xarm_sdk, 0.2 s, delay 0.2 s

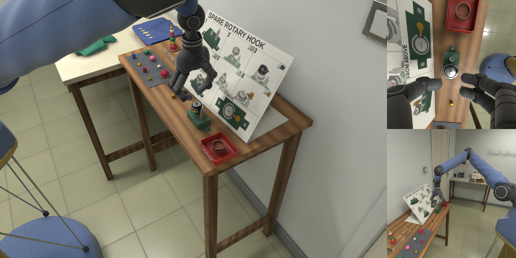R 464 -661 109, -1 1 -100, -75 66 2, 34, tips 0 -29 158, 15 27 160, -15 28 160. Base. Camera -297 -925 738, 67 24 -70, 30 -95 -4
arm.set_servo_cartesian([464.5, -661.1, 108.7, 179.1, -0.2, -131.3])
arm.set_gripper_position(192)
arm.move_thumb(0.0, -29.3, 158.4)
arm.move_index(15.2, 27.4, 160.2)
arm.move_middle(-15.2, 27.6, 160.4)
base.move(0.0, 0.0, 0.0)

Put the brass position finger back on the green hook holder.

arm.set_servo_cartesian([484.0, -630.2, 123.6, 179.0, -0.2, -131.7])
arm.move_thumb(0.0, -29.2, 158.5)
arm.move_index(15.2, 26.8, 160.1)
arm.move_middle(-15.2, 27.1, 160.3)
